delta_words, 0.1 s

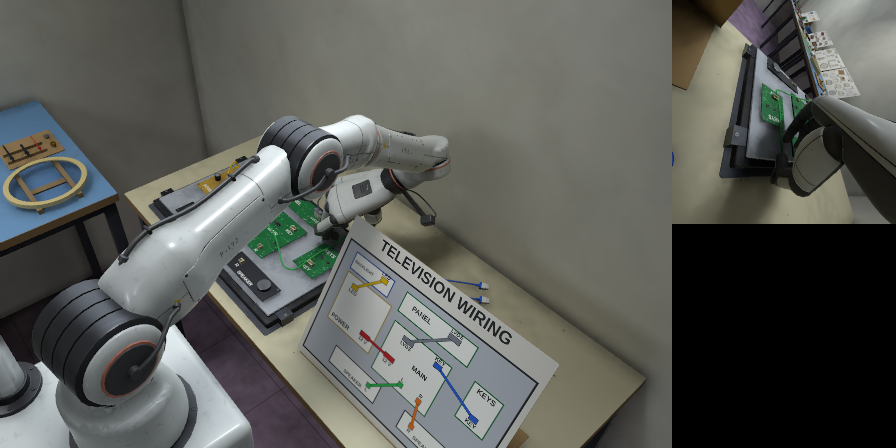R 19 936 992, -16 95 29, -97 -9 -23, 10, tips 24 44 155, 25 90 157, 9 62 105, -14 57 93, -31 56 84. Base. Camera 967, 0 67 74, 100 0 0

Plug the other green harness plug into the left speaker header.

R up 3 open 1t500500500i499499500m500500500r500500500l501499500
